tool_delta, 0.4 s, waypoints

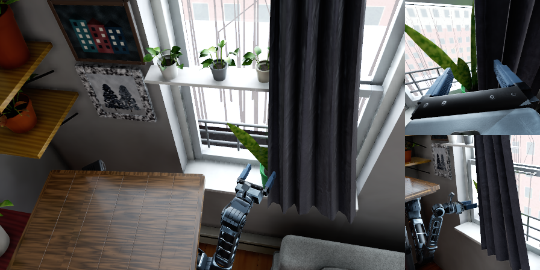R 112 1115 710, 52 2 86, 85 -16 -51, 94. Camera 2310, -8 77 63, 99 10 0

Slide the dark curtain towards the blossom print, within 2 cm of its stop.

R502533515489501518500
